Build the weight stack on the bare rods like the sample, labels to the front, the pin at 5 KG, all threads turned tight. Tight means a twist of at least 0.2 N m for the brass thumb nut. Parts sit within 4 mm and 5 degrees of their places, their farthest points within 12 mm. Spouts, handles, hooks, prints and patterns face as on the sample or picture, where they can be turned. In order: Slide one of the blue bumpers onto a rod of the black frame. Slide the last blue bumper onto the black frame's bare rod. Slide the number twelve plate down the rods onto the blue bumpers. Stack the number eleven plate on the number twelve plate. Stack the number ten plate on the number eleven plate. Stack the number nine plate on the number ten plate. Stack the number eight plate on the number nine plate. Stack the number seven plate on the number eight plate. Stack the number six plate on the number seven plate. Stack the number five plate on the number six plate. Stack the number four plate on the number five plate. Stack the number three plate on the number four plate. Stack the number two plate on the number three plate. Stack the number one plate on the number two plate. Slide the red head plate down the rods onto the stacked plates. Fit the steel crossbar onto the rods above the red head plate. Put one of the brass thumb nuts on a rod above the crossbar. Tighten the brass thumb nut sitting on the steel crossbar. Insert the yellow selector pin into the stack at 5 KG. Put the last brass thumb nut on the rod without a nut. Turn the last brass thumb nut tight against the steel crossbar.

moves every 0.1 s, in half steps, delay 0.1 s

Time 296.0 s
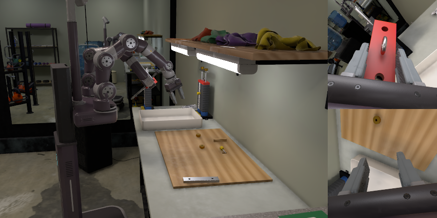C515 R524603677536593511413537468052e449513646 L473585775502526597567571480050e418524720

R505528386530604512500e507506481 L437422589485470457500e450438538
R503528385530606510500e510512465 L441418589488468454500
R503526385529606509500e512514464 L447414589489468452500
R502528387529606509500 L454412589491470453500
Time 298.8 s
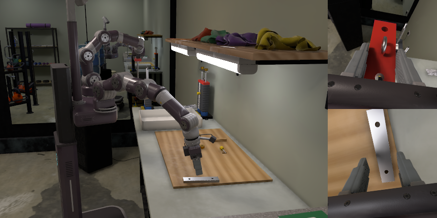C515 R536650540521598500503500400052e476566582 L451549818489551585599501512050e400508732

R497502501500500500500
hold
hold
hold
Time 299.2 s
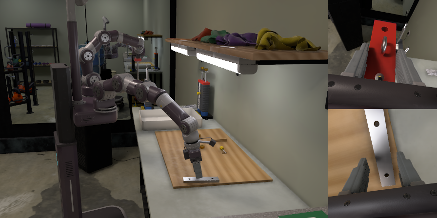C515 R536651540521598500503500400052e476567582 L451549818489551585599501512050e400508732

hold
hold
R497498501
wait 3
R496512499 L496472499
R493528497500498500500 L496446499
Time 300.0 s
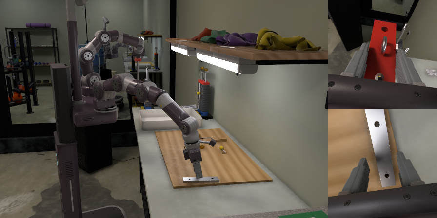C515 R536652540521598500503499400052e476568581 L451548818489551585599501512050e400508732

R493534497 L499414502
R496530499 L503398510
R498516499 L516416535
R498504499500500500500 L532450560
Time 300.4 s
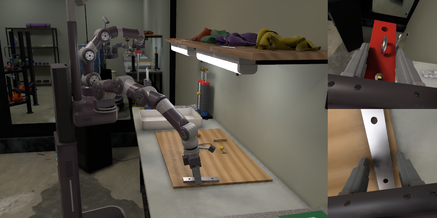C515 R535658540521598501504500400052e476572581 L452532819489552585599501512050e400506732

L542480577
L544494580
L542498579
L540496574505500498500
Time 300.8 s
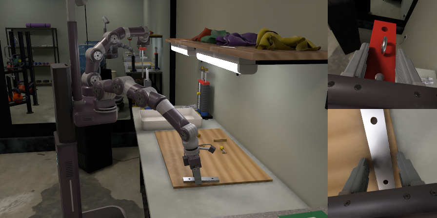C515 R536659540521598500504499400052e476573581 L462529838489552585599501512050e415513747

L536500566
L529506557
L516516535
L506520513
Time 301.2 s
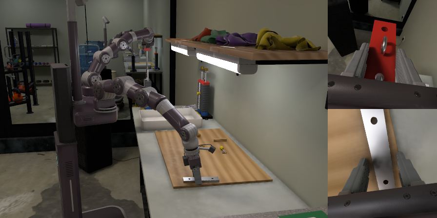C515 R536659540521598500504500400052e476573581 L469532850489551585599500512050e425522757

L496510499
L493498495
hold
hold
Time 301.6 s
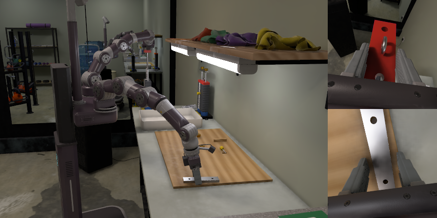C515 R535659540521598501504500400052e476573581 L469535850489551585599500512050e424523757

hold
hold
R498498499500500500460
R498498499500500500460
